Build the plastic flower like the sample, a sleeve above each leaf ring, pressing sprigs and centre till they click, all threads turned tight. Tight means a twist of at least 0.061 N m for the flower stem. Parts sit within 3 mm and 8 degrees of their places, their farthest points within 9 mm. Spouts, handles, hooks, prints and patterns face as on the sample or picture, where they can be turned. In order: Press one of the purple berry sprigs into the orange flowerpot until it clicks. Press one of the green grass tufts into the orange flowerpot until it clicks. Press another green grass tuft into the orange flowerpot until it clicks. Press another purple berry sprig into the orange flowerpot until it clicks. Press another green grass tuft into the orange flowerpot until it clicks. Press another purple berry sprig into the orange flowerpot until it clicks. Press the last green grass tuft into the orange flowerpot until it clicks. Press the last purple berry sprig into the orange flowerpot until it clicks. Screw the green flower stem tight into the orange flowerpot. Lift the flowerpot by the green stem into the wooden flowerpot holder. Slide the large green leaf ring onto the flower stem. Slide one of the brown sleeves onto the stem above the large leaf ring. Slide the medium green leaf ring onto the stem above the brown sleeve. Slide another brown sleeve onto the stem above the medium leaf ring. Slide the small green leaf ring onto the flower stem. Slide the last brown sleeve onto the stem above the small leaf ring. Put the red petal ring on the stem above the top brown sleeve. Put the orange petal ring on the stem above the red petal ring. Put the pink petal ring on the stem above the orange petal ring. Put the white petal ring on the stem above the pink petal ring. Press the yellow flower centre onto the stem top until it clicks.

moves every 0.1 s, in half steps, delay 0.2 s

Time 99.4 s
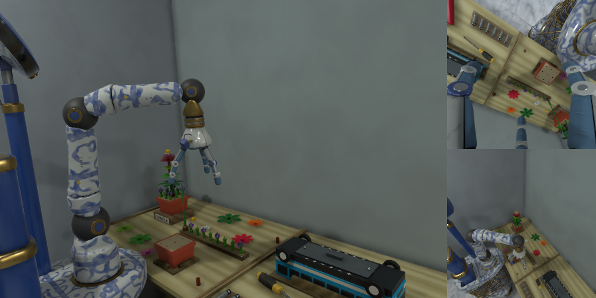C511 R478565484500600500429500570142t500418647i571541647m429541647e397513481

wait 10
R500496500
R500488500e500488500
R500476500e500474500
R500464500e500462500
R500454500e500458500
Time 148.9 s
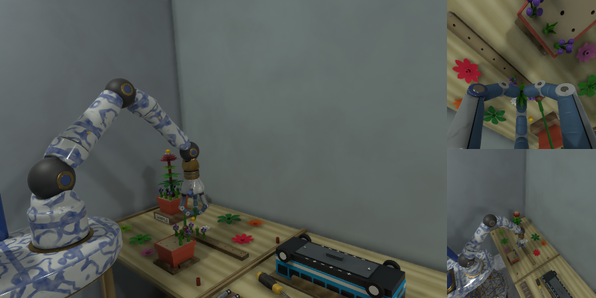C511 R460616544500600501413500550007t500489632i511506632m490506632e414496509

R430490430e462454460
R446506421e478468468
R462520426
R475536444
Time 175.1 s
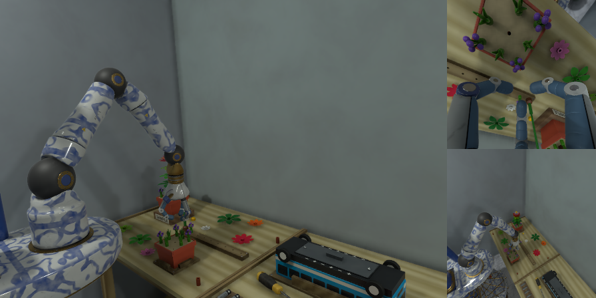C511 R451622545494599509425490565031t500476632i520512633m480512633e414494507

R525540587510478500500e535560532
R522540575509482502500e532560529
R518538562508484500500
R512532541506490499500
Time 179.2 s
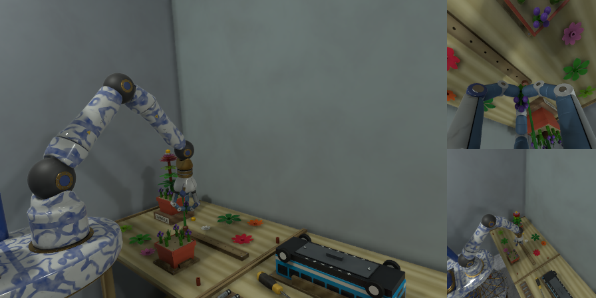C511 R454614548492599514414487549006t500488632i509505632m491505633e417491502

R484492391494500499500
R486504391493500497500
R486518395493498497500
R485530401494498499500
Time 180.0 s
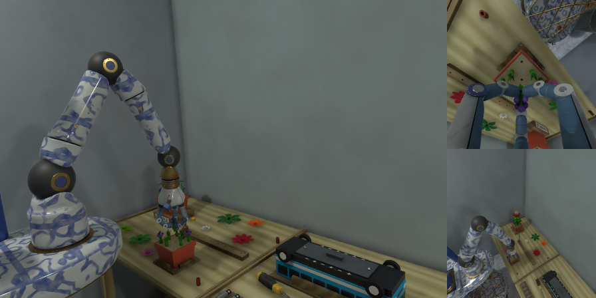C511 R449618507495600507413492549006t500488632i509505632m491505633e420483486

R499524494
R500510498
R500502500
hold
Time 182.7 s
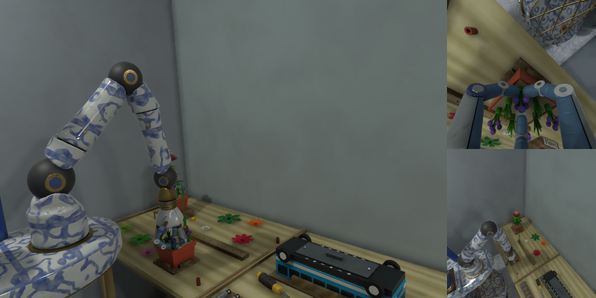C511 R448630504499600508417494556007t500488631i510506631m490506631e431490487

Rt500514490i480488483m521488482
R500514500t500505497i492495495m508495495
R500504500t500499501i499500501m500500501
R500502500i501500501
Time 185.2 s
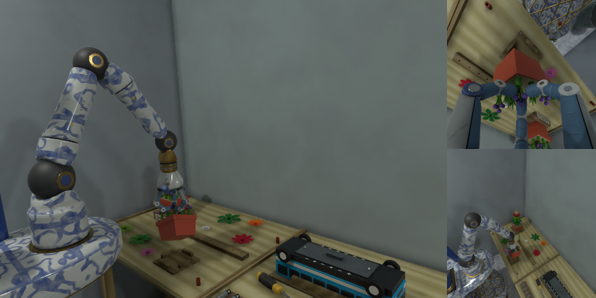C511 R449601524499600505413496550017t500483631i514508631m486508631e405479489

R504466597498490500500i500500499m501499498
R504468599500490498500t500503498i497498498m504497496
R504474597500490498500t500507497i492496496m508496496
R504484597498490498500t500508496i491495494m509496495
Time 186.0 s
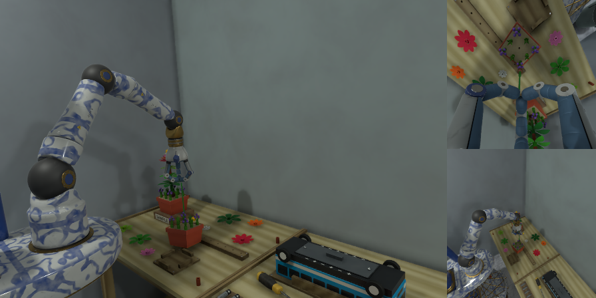C511 R450589565499600500407499537009t500486630i510506629m490506629e405492509

hold
R500500500
hold
hold
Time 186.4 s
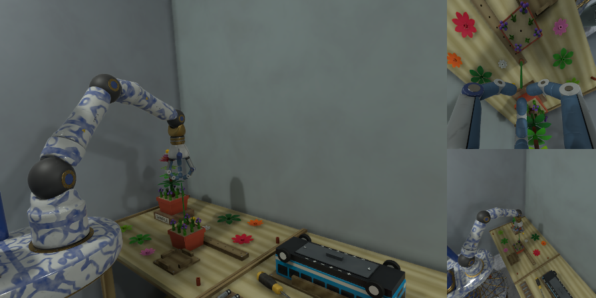C511 R450590572499600500406499534019t500482633i515509632m485509632e406495512

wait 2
R499504506
R500510512
R500512510500498498500
R500508502
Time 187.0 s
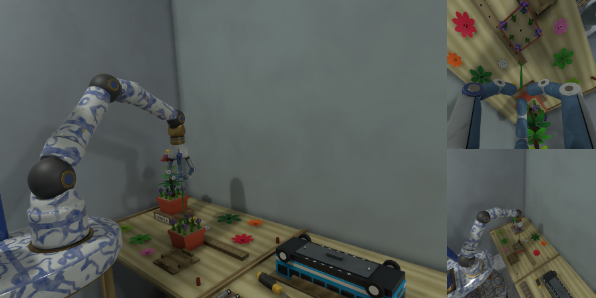C511 R450591573499600500406499534019t500482633i515509632m485509632e406496513

R500502498500500500500
hold
R500500500
hold
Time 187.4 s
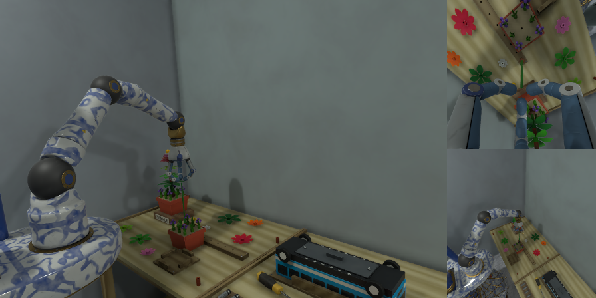C511 R450592573500600500406500534019t500482633i515509632m485509632e406497513

hold
R500512500
R498528500
R498540498
R500546498
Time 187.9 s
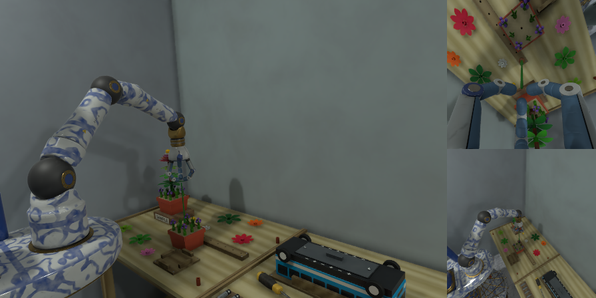C511 R450594574500600500406500534019t500482633i515509632m485509632e406498514

R500546500
R500544500
R500538498
R502532500t500504500i498498500m502498500
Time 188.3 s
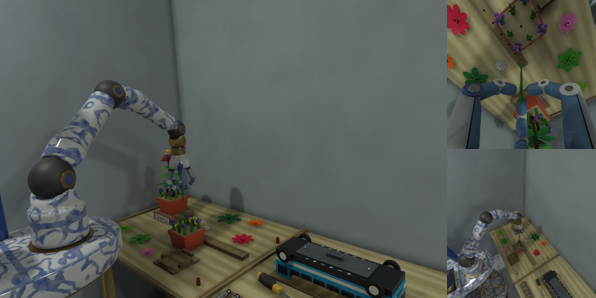C511 R449604574500600500406500534019t500482633i515509632m485509632e408502517

R500522500t500506500i496497500m504497500
R500512500
Rt500505500i496498500m504498500
Rt500505500i496498500m504498500
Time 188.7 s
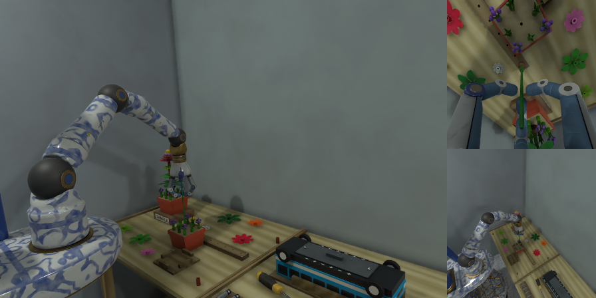C511 R449610574500600500406500534011t500487633i512507633m488507632e409504518

R500500500t500505500i496498500m504498500
Rt500505500i496498500m504497500
Rt500501499i499500499m501499499
Rt500503497i495497496m504497496
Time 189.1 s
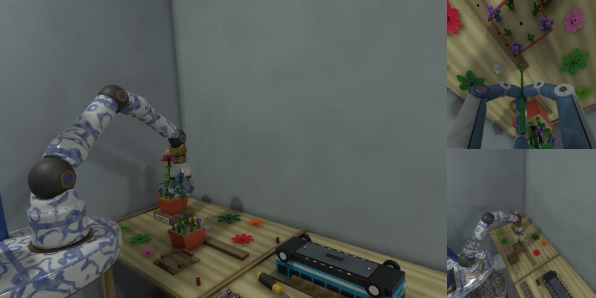C511 R449610573500600500406500534003t500492633i509505633m491505633e409504518

Rt500506495i492495493m508495493
Rt500508494i489494491m511494491
R500498500t500507495i490495493m510495493
R500490500
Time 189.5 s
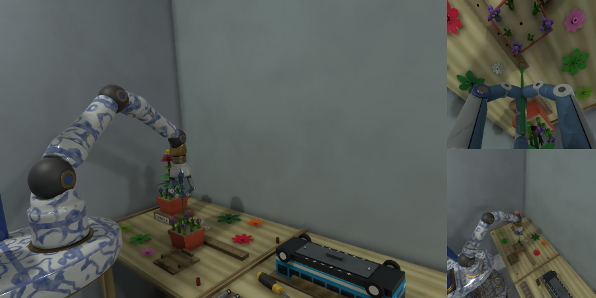C511 R449610573500600500406500534001t500493632i508504632m492504632e409504518

R500478500
R503462495500498500500
R508448486500494500500
R516440468500488500500e496464470
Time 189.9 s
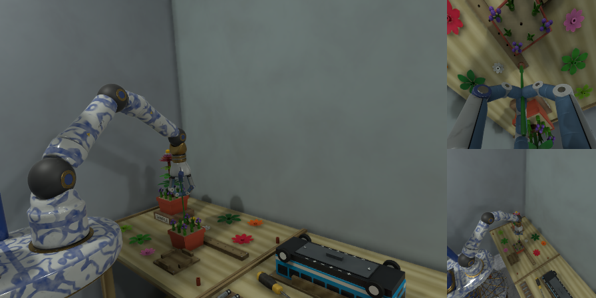C511 R450606573500600500406500533001t500494632i508504632m492505632e408502517

R523436451500480500500e498456460
R531438435500472500500e505452450
R534444422498468500500
R527450418498466500500
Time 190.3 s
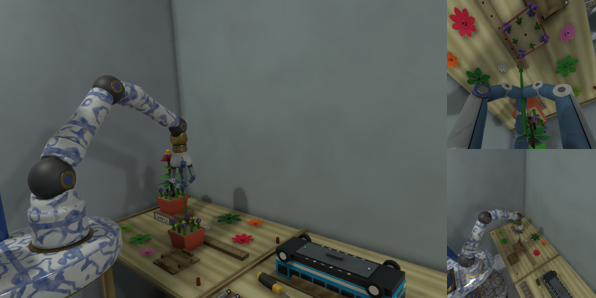C511 R453594566500600501403500523001t500494632i508504632m492505632e408492508

R521456417498466500500
R511462417498464500500
R501468416498464500500
R488474417498464500500
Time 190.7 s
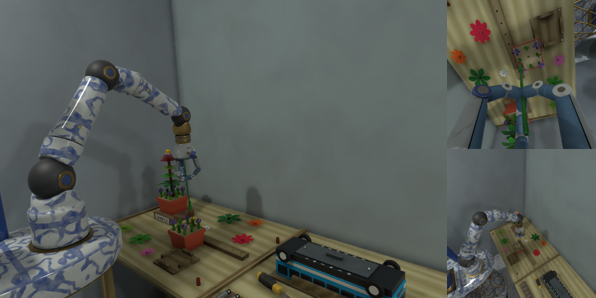C511 R459584549500600501400500498000t500494632i508504632m492505632e409483495

R479478419498464500500
R471486420498466500500
R465494423498468500500
R463506432500470500500
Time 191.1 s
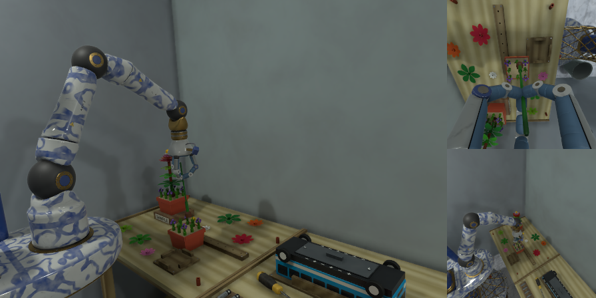C511 R456579531500600500404500471000t500494632i508504632m492505632e404475481

R467520443498474500500
R476534462498482502500
R488542480498490502500t500506496i489496492m510495492
R496542491
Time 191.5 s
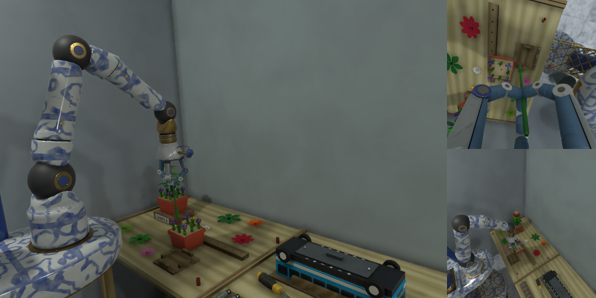C511 R449581517500600500412500452000t500494632i508504632m492505632e401472473

R500534498
R500520500
R500510500
hold
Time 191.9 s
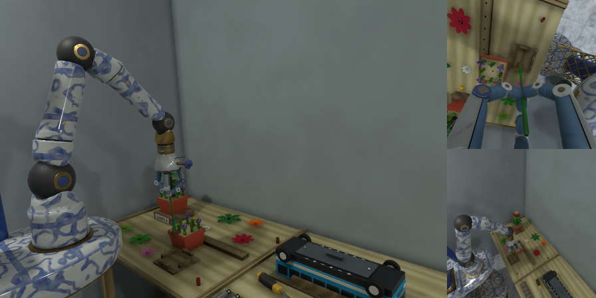C511 R448589515499600500414499450000t500494632i508504632m492505632e403473476

R502500500
hold
hold
R500500500
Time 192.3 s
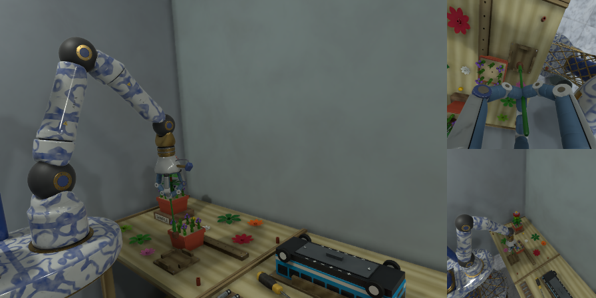C511 R449590515499600500414499450000t500494632i508504632m492505632e403473476

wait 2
R498504498
R497508494
R495508493
R495508495
R497508496502500498500
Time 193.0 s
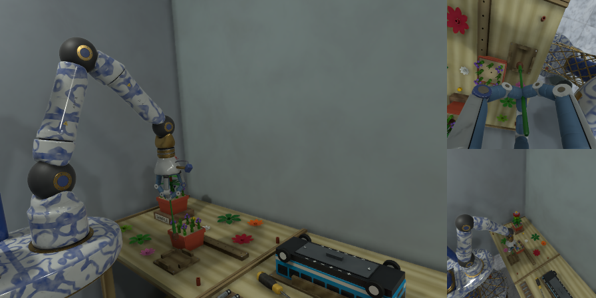C511 R448592514499600500414499450000t500494632i508504632m492505632e404473476

R500510498t500505496i488496491
R500510500500500500500
R500508500
R500504500
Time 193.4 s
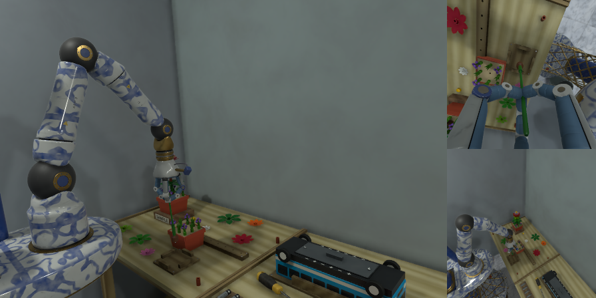C511 R448594514500600500414500450000t500494632i508504632m492505632e404473477

R500502500
hold
hold
R500490502
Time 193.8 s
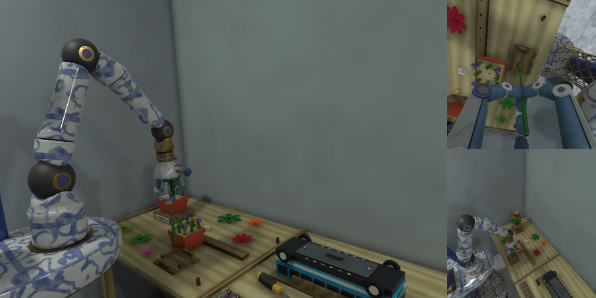C511 R448595514500600500414500450000t500494632i508504632m492505632e405474477

R501478506
R503464518500498500500
R506452533500494500500
R512444555500492500500
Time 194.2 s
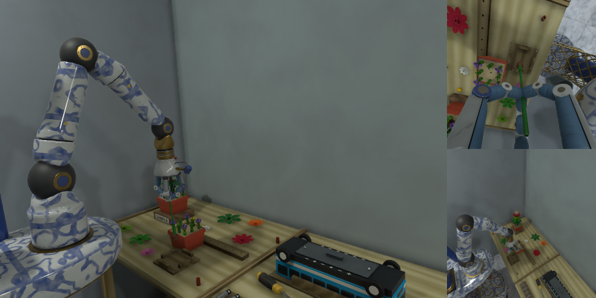C511 R448590516500600500414500449000t500494632i508504632m492505632e403473476

R517448570500490500500e499508527
R519462580500488500500
R517478580500488500500
R518502572500490500500
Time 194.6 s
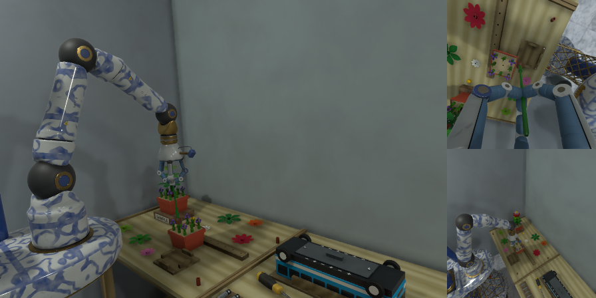C511 R451580530500600500418500443000t500494632i508504632m492505632e403474480

R515524560500492500500
R510544541500494500500e531526537
R505554526502496500500e535522522
R502550510e532518510
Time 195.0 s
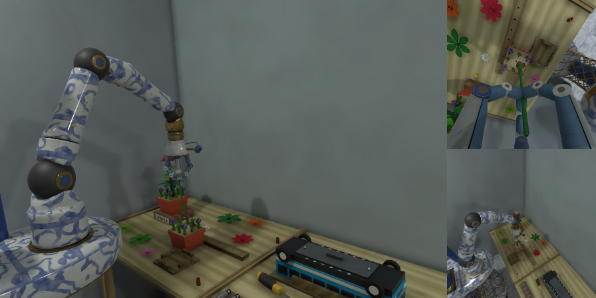C511 R454584543500600499421499438000t500494632i508504632m492505632e409480490

R501540504t500505498i488497491m511495492e527512503
R500524500e518506499
R500510500e511504496
hold
